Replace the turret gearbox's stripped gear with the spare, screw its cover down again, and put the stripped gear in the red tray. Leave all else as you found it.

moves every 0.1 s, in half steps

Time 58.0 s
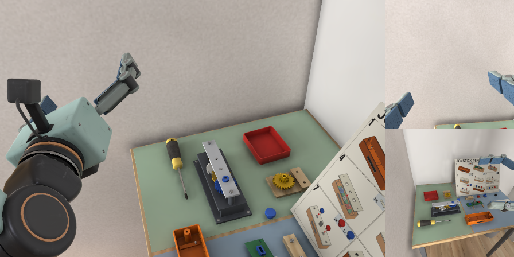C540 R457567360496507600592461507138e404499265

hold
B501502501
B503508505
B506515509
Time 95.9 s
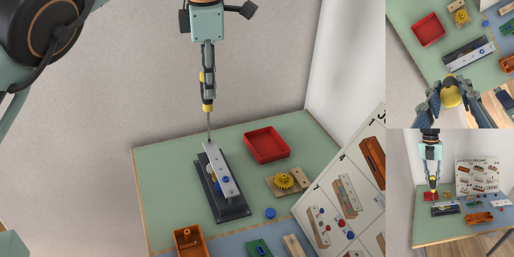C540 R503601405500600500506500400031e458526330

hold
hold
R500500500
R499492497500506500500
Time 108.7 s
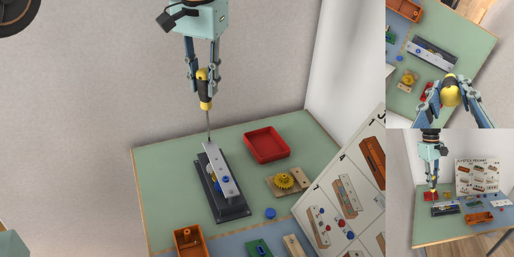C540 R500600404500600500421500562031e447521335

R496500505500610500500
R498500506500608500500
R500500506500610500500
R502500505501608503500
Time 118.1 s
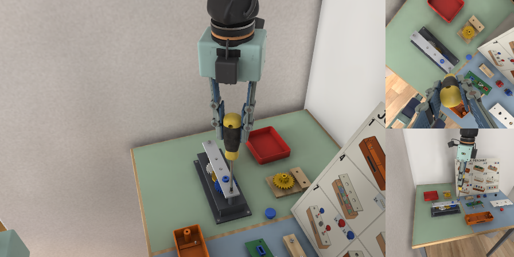C540 R512601367500600500596500471031e437511326

R496510501500414500500
R494510500502396501500
R494510500500392500500
R494506500499394502500
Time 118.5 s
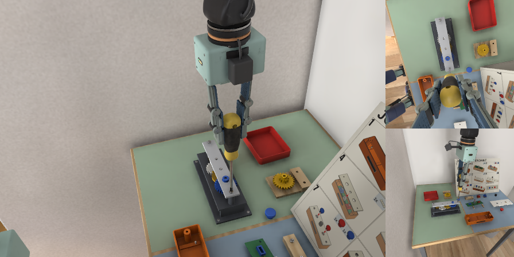C540 R511601368501600500591499541031e438510323

R496506499499392502500
R497506497500392500500
R496506494500392500500
R498506495500392500500
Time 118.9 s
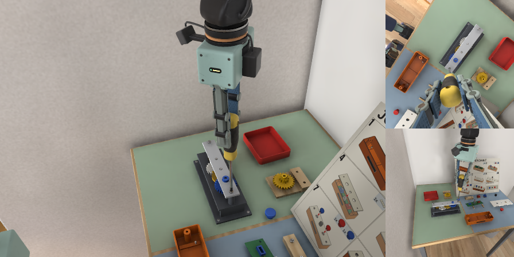C540 R510601367500600500533500595031e439509319

R499506496500392500500
R500506494500392500500
R500506494500394500500
R502506494500394500500
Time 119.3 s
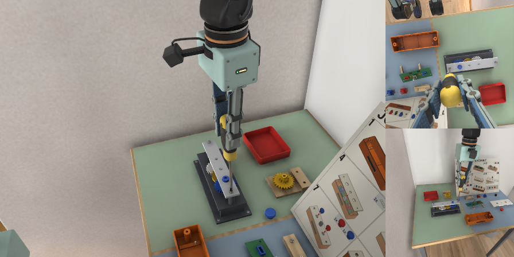C540 R510601366500600500454500589031e440509316

R504506495500394500500
R505506498500394500500
R505506498500390500500
R505506498501390498500
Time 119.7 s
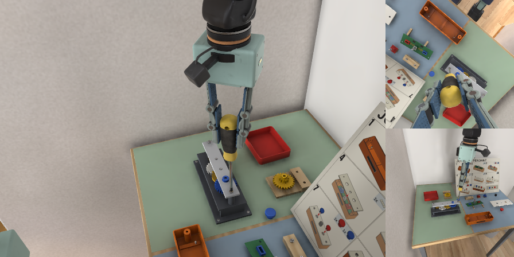C540 R510601365500600500404500528031e443509313

R505506498501394498500
R506506500500394500500
R508506503500392500500
R508506503500392500500
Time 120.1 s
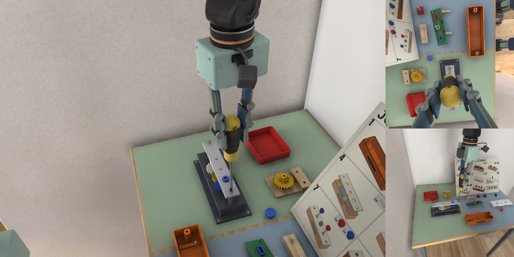C540 R512601364500600500413500450031e446510310

R505506504501392498500
R505506504500392500500
R504506506500400500500
R503506503502440501500
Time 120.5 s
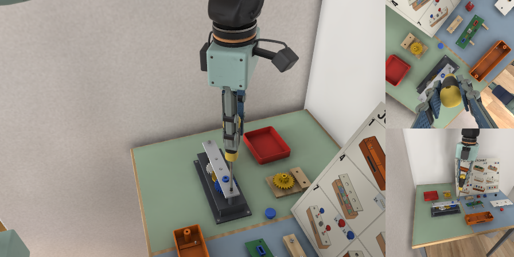C540 R513601365500600499474499403031e449512308

R500506500502478501500
hold
R499506502
R499504502
